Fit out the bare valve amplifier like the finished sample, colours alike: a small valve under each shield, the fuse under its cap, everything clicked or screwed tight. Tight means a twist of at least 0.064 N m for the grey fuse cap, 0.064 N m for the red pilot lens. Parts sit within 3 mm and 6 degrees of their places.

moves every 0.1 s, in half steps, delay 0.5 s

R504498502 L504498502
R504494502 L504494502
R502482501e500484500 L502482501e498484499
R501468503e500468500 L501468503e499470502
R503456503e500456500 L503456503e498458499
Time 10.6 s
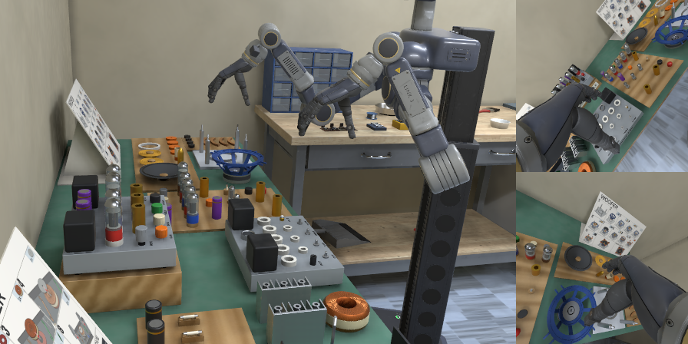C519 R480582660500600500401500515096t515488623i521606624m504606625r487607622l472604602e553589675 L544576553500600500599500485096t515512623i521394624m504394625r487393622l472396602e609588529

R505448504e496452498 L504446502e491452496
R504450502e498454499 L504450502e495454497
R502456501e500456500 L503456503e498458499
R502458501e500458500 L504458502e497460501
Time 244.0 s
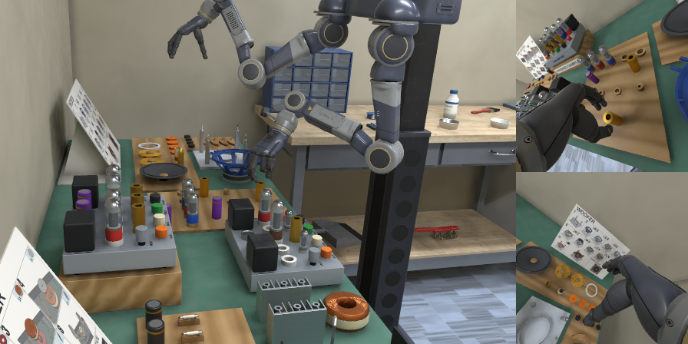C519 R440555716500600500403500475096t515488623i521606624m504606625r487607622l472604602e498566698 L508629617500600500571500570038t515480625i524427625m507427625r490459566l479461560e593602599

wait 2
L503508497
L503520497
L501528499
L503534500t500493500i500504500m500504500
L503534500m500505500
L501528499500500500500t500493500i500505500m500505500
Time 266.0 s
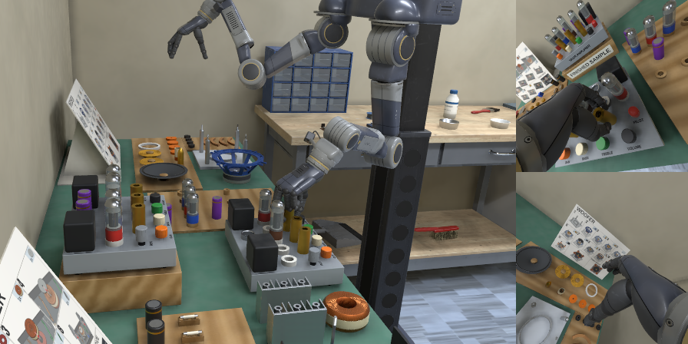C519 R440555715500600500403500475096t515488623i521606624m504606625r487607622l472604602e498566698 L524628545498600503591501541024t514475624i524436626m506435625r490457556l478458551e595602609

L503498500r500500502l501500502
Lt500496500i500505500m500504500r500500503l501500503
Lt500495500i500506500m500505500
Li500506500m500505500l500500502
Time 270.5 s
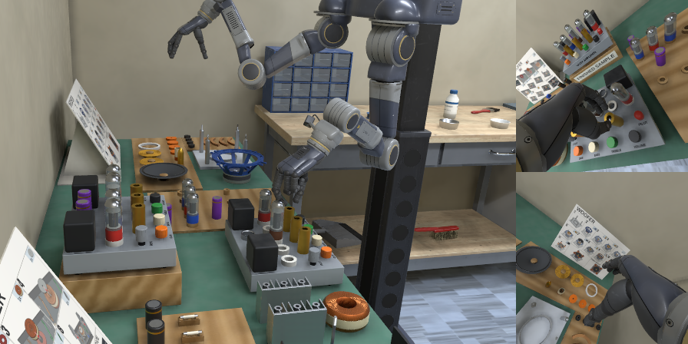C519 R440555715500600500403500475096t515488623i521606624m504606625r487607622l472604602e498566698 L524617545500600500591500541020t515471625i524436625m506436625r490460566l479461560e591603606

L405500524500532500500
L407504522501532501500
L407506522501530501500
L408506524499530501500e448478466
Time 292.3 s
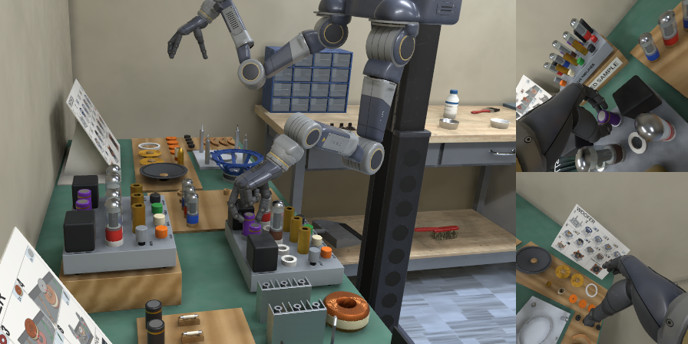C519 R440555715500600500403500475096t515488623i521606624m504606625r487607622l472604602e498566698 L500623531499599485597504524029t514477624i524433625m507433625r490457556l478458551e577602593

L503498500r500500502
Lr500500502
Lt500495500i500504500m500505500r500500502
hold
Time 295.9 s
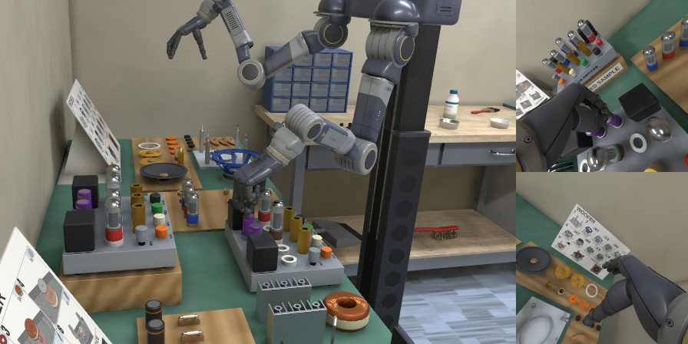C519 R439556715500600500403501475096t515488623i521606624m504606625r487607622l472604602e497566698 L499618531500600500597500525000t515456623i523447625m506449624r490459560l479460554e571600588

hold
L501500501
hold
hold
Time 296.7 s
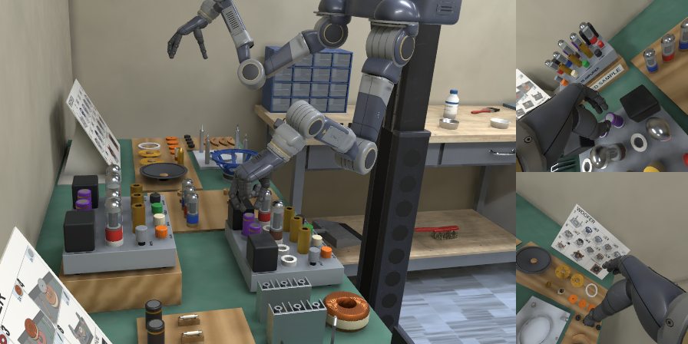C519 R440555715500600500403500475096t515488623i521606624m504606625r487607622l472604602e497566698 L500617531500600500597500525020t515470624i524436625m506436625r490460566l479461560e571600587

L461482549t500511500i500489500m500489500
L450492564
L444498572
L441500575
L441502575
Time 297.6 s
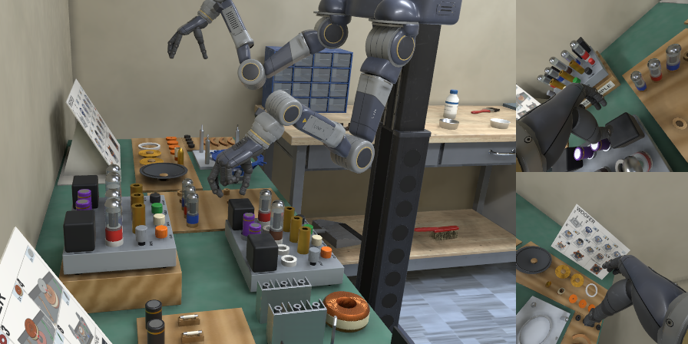C519 R440555715500600500403500475096t515488623i521606624m504606625r487607622l472604602e498566698 L487614547500600500597500525041t515481624i524425625m506425625r490460566l479461560e569599589

L455506560
L462508551
L468512542
L476516530
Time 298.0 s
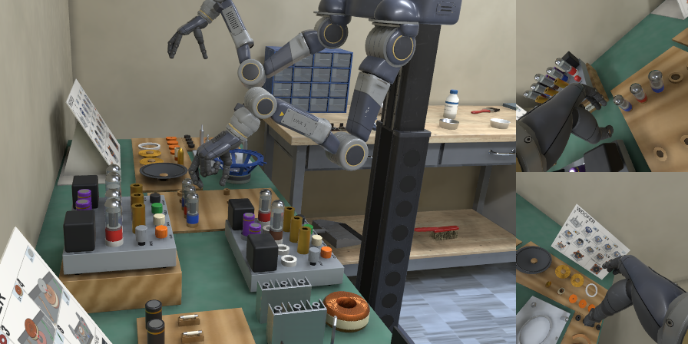C519 R440555715500600500403500475096t515488623i521606624m504606625r487607622l472604602e498566698 L473615564500600500597500525042t515481624i524425625m506425625r490460566l479461560e565599591

L483518520
L494510511
L500502503
hold
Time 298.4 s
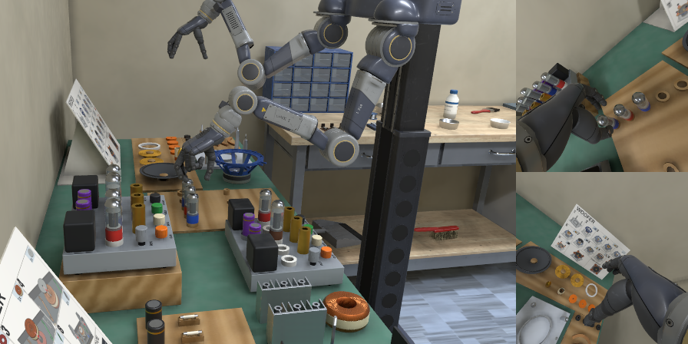C519 R440555716500600500403500475096t515488623i521606624m504606625r487607622l472604602e498566698 L463617576500600500597500525042t515481624i524425625m506425625r490460566l479461560e560597593

hold
hold
hold
L504498499
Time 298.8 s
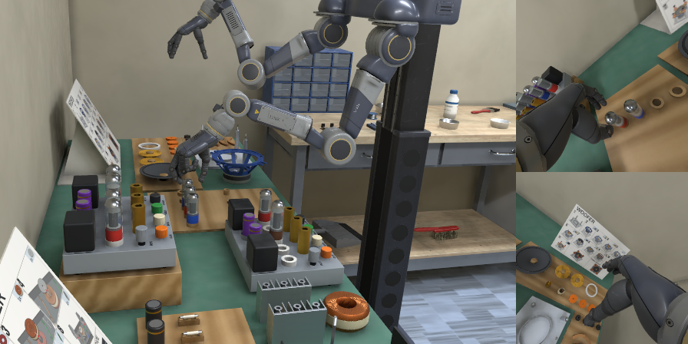C519 R440555716500600500403500475096t515488623i521606624m504606625r487607622l472604602e498566698 L459620580500600500597500525042t515481624i524425625m506425625r490460566l479461560e558596594

hold
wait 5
L501508501
L501518501
L501526501
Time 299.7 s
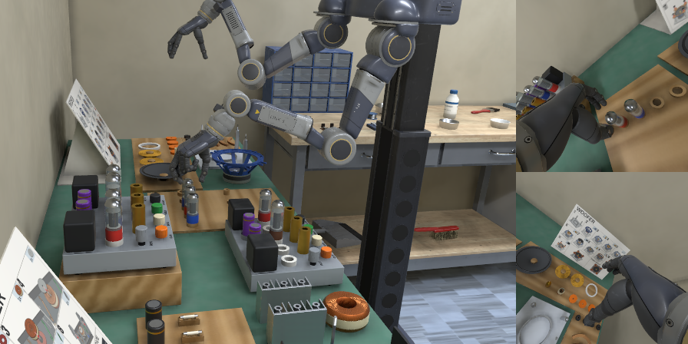C519 R440555716500600500403500475096t515488623i521606624m504606625r487607622l472604602e498566698 L460620580500600500597500525042t515481624i524425625m506425625r490460566l479461560e558596594

L503528500
L503532500
L503532500t500495500i500504500m500504500
L503530500i500505500m500505500
L503524500t500495500i500505500
Lt500496500i500505500m500505500
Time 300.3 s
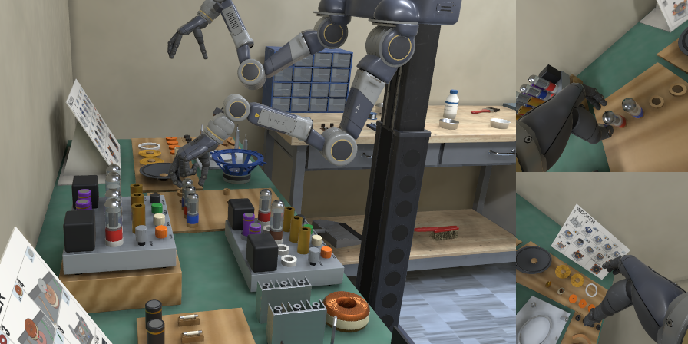C519 R440555716500600500403500475096t515488623i521606624m504606625r487607622l472604602e498566698 L459624580500600500597500525042t515481624i524425625m506425625r490460566l479461560e559597594

L501502499t500496500i500505500m500505500
Lt500496500i500505500m500505500
Lt500501500i500505500m499500500
Lt500495499i499503499m500502499
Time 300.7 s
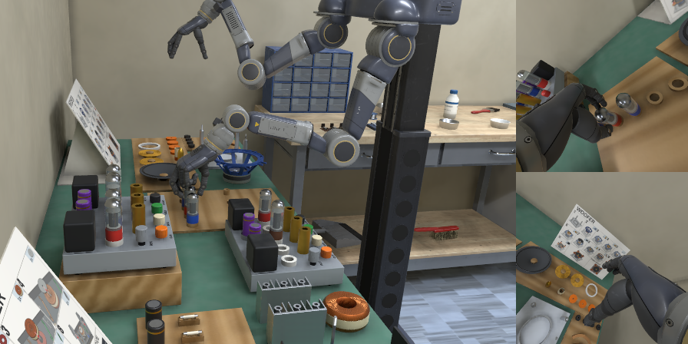C519 R440555716500600500403500475096t515488623i521606624m504606625r487607622l472604602e498566698 L459631581500600500597500525035t515478624i524428625m506428625r490460566l479461560e561598595

Lt501482495i499508498m500508497r500500497l500500498
L503496500t502478494i499508497m500510497
L503482500t502478493i499510497m499510496r500500497l501500497
L503464500t502478493i498511497m499511496r500500497
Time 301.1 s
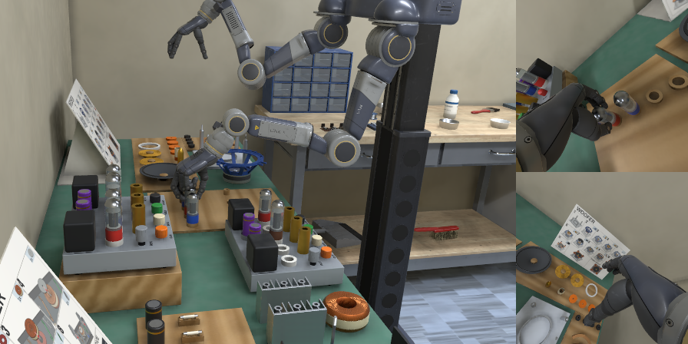C519 R440555716500600500403500475096t515488623i521606624m504606625r487607622l472604602e498566698 L459633580500600500597500525027t515475625i524433626m506433625r490460566l479461560e561598595

L501442499t502477493i498512497m500512496l501499497
L504422496500498500500t502477492i498512496m500513495r500500497
L512408486500494500500t502476492r500500497l500500498
L521406476501488499500t503474491i498513496m499514495l500500498
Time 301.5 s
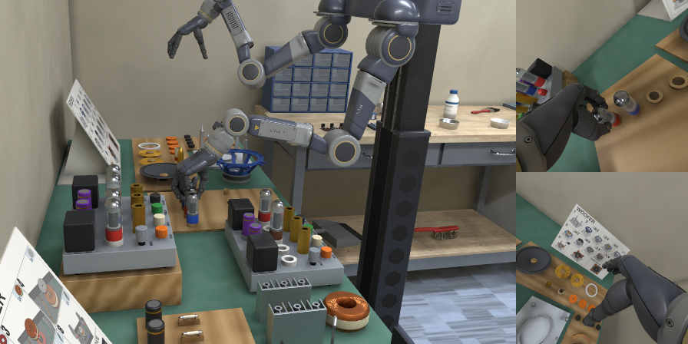C519 R440555716500600500403500475096t515488623i521606624m504606625r487607622l472604602e498566698 L459633580500600500597500525024t515473624i524435625m506433625r490460564l479461558e561598595

L536416459501480499500t503470489i497514495m500515494r499499497l500500498
L547432444500472500500t504467487i497516495m500516493l500499498
L554454435500466500500
L560474429500464500500r500499499l500499499
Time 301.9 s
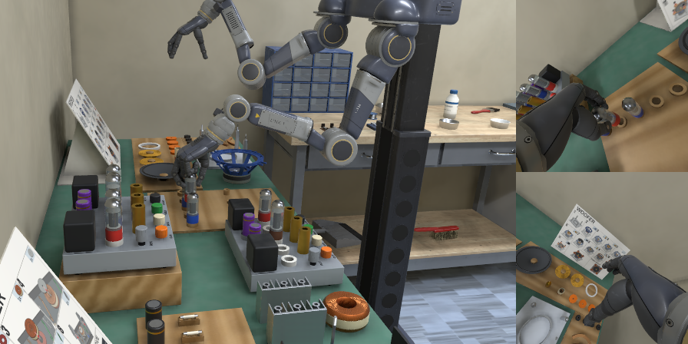C519 R440555716500600500403500475096t515488623i521606624m504606625r487607622l472604602e498566698 L460621580500600500597500525023t515472624i524435625m506434625r491460561l480460555e558597594

L562490428499464499500i498516494l500499499
L560498429499462499500
L559500431500462500500r500499499
L559500431500464500500
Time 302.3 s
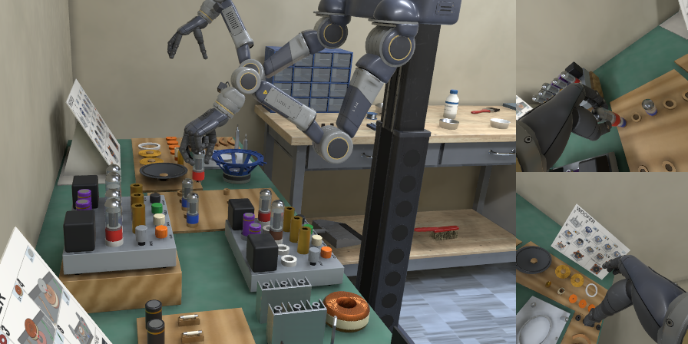C519 R440556716500600500403500475096t515488623i521606624m504606625r487607622l472604602e498566698 L467603572500600500592500539023t515472624i524436625m506434625r490459558l479460553e555595592

L560500429499464499500
L560500429499464499500
L560500429500464500500
L559500431500464500500
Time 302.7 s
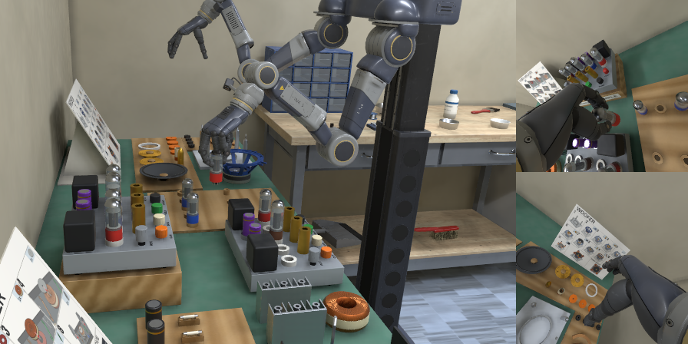C519 R440555715500600500403500475096t515488623i521606624m504606625r487607622l472604602e498566698 L480600556500600500577500564022t516472624i525436625m507434625r490459557l478458551e559596591

L559500431500464500500
L559500431500464500500
L560502429499464499500
L559504431499464499500
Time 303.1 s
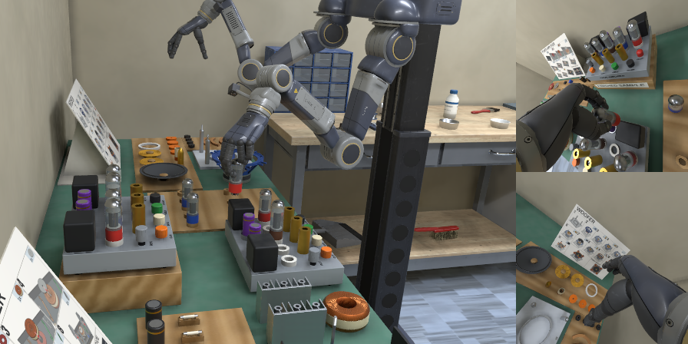C519 R440555715500600500403500475096t515488623i521606624m504606625r487607622l472604602e498566698 L492600540500600500556500583022t516472624i525436625m507434625r490458556l478458551e562597590

L552510439500468500500
L546518447500472500500
L540524455500476500500
L533532462499480499500
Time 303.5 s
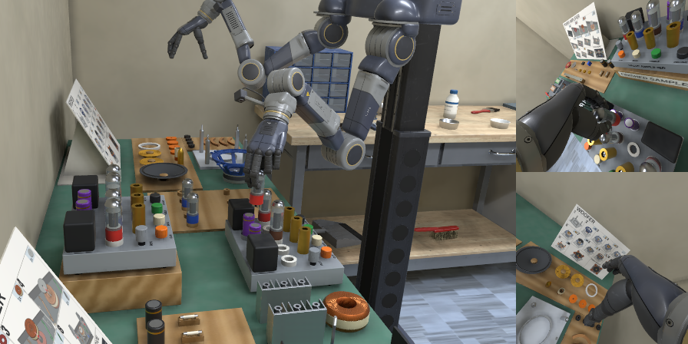C519 R440555715500600500403500475096t515488623i521606624m504606625r487607622l472604602e498566698 L505600525500600500531500595022t516472624i525436625m507434625r490458556l478458551e562597588

L525542471499484499500
L519548480499488501500
L513546488499492501500
L509538495
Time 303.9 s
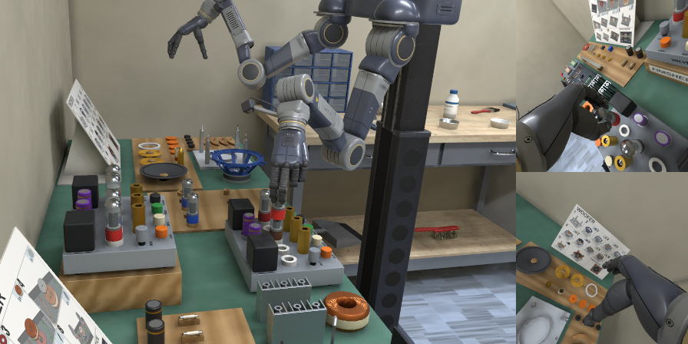C519 R440555715500600500403500475096t515488623i521606624m504606625r487607622l472604602e498566698 L517603511500600501507499600022t516472624i525436625m507434625r490458556l478458551e562596585

L504522499
hold
hold
hold
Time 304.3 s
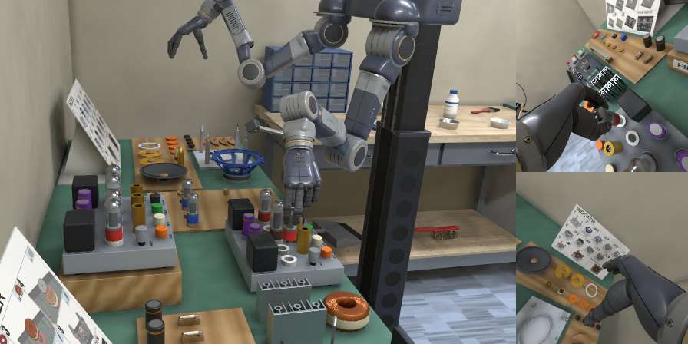C519 R440555715500600500403500475096t515488623i521606624m504606625r487607622l472604602e498566698 L522612504500600500494500600022t516472624i525436625m507434625r490458556l478458551e564597585

hold
hold
L500498503
hold
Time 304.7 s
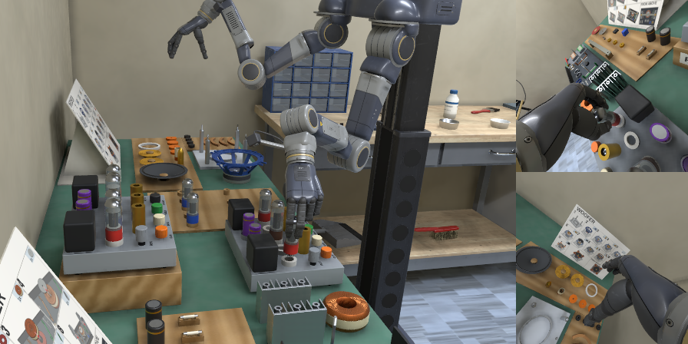C519 R440555715500600500403500475096t515488623i521606624m504606625r487607622l472604602e498566698 L523618503500600500493500600022t516472624i525436625m507434625r490458556l478458551e566598586

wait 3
Lt505467487r499499499
hold
hold
L503500500
L503504500
L503512500
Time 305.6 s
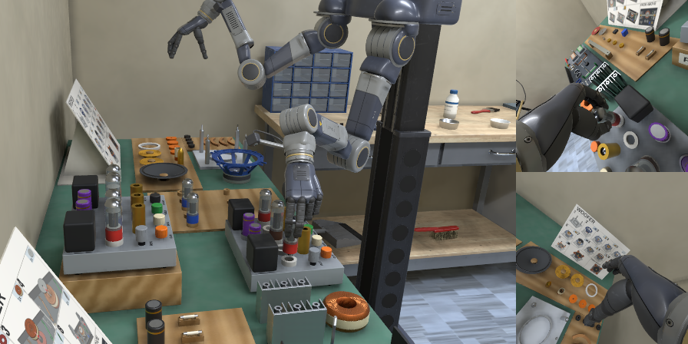C519 R440555715500600500403500475096t515488623i521606624m504606625r487607622l472604602e498566698 L523618503500600500493500600022t516472624i525436625m507434625r490458556l478458551e566598586

L501520501
L503524503
L503524503
L504532504
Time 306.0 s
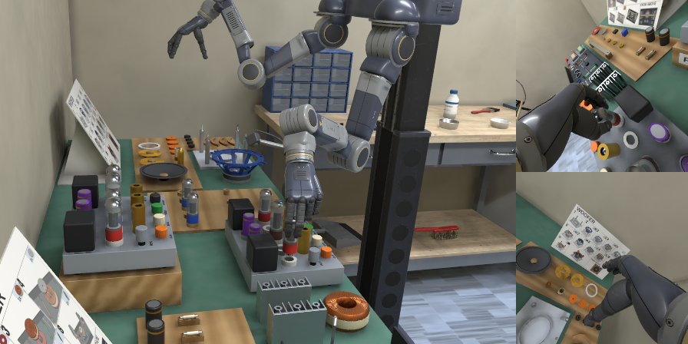C519 R440555715500600500403500475096t515488623i521606624m504606625r487607622l472604602e498566698 L523618503500600500493500600022t516472624i525436625m507434625r489457556l478458551e566598586

L506538503
L506536503t502467487
L506526503
L504516502
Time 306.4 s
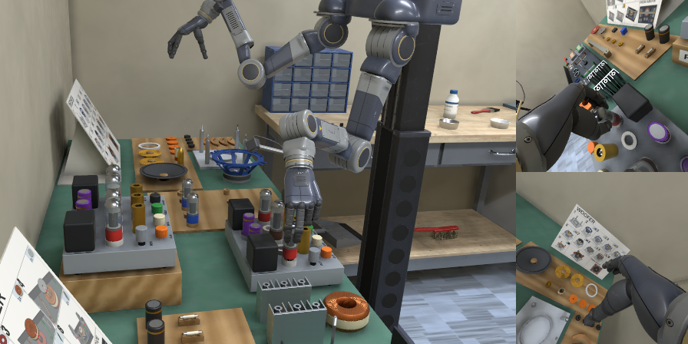C519 R440555715500600500403500475096t515488623i521606624m504606625r487607622l472604602e498566698 L523621503500600499493501600022t516472624i525436625m507434625r489457556l478458551e567598587

L504506502
L504504502
hold
hold
